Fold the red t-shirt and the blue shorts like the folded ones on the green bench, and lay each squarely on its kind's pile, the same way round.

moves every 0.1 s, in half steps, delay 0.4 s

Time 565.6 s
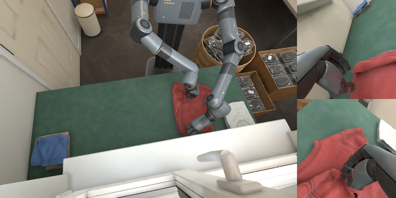C568 R569732356472596500596528501000t516543621i524556624m506556624r487551621e493638396 L567727298483597483581523554030t517476624i526430624m506430625r485430621e625672400

hold
R500504502
R502508504500498502500
R501510506500498504500
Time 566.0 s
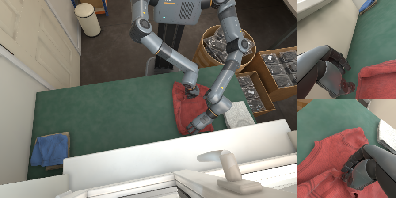C568 R569731356472596500596528501000t516543621i524556624m506556624r487551621e493638396 L566722298485597483576522561030t517476624i526430624m506430625r485430621e628670400

R502510504498500504500
R502510504
R500508504500500502500
hold
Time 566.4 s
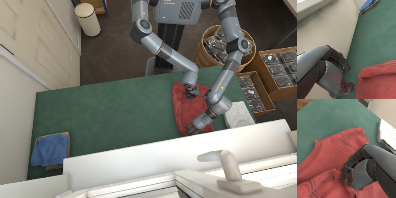C568 R570733357471596500596529502000t516543621i524556624m506556624r487551621e494639396 L566722298485597483576522561030t517476624i526430624m506430625r485430621e628670400

hold
hold
hold
hold
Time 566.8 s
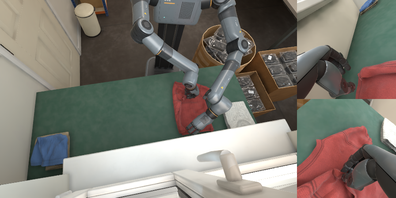C568 R569735358469595499595531502000t516543621i524556624m506556624r487551621e494639396 L566722298485597483576522561030t517476624i526430624m506430625r485430621e628670400

R502500500t505525487i499483492m500492496r500502501 L511494507500500498500t500503500i500497500m500497500r500497500
R504498500t503508496i500496497m500501499r499510501 L527490513500498496500
R506498503500500498500t501486501i501511500m500512500r499514501 L543488516502496496500
R506498503500500496500t501478503i501516501m500514501r499516500 L550486521502496496500
R506498503500500496500t501475503i502517501m500515501r499510499 L550486525503496494500
R506496501501500494500t500486502i501509501m500507501r499508499 L550486527503496494500
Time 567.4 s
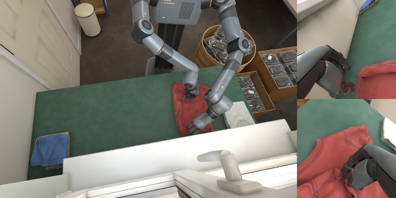C568 R570735358469595499595531502000t516543621i524556624m506556624r487554621e495639396 L569721299487598484576521561034t516478624i526428625m506428625r485428621e631670401

R508496501501500492500t500496500i500502500 L549486529503496494500
R508496503501500492500 L547488529502498496500
R506496503499500492500 L547492531504498496500
R506494503499500492500t500501500 L547492533506500497500
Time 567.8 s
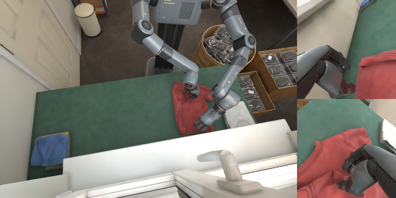C568 R571734358472596500596528502036t517520624i526573625m506572625r485569621e494640396 L580718304491598485575517564036t516479624i526427625m506427625r485427621e641668406

R506490501501502490500 L545492533506502497500
R508484503501504490500 L545494535506502497500e533480527
R506476503499508488500 L543494536506502499500e535474530
R500468500499512488500 L542494538506502499500e533476529
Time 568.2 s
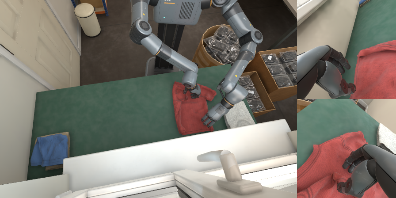C568 R573733358478598499598522502035t517521624i526572625m506572625r485572621e492640396 L591716311494599487574513565036t516479624i526427625m506427625r485427621e649666413

R492462495499518488500 L542494542506502497500e531484533
R489458491499522486500 L540496542506502497500e529484533
R481458484497526486500 L538496542506502499500
R476460478497530488500 L536498542506502499500
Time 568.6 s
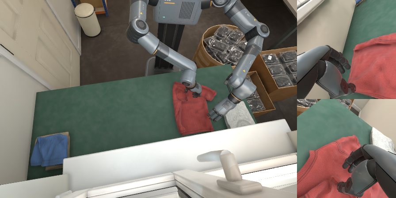C568 R575728359487599500599513496035t517521624i526572625m506572625r485572621e487637396 L601715319496600492576509565036t516479624i526427625m506427625r485427621e657661419

R473466473499530490500e477454510 L529498535506500499500
R473476471499526494500e485462509 L519500526504500498500
R484486480498516498500 L511500513
R495496493
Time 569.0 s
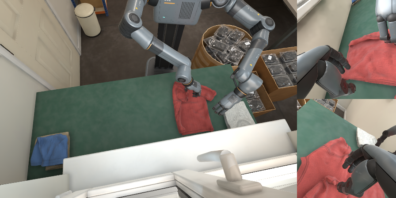C568 R571719355497600500597503477035t517521624i526572625m506572625r485572621e479629397 L609714329497600496577505564036t516479624i526427625m506427625r485427621e663657427

hold
R500500500500500500500
R500500498 L500500502
R505500490 L503502514500502500500
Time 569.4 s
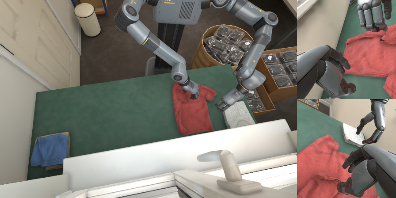C568 R568715351500600500593500464035t517521624i526572625m506572625r485572621e477623398 L612714332498600497577503564036t516479624i526427625m506427625r485427621e665655430

R510502483 L505504531502504500500
R515502475500502500500 L507506547502508498500
R519500468 L511508555502510498500
R520500464 L512508560502510498500
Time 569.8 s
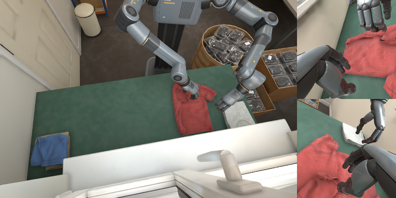C568 R568715350500600500593500464035t517521624i526572625m506572625r485572621e478624398 L612714333498600498577503564036t516479624i526427625m506427625r485427621e666655430

R518500462500502500500 L512508561502508498500
R518500464 L510508561502508498500
R520498466 L508508557502508500500
R515500471 L507506547502508500500
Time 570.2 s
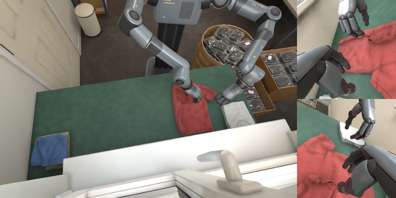C568 R572716343500600500593500464035t517521624i526572625m506572625r485572621e482630397 L615716345499600499581501559036t516479624i526427625m506427625r485427621e670650438

R510500481 L505506533502506498500
R505500490 L502504516
hold
L500498500
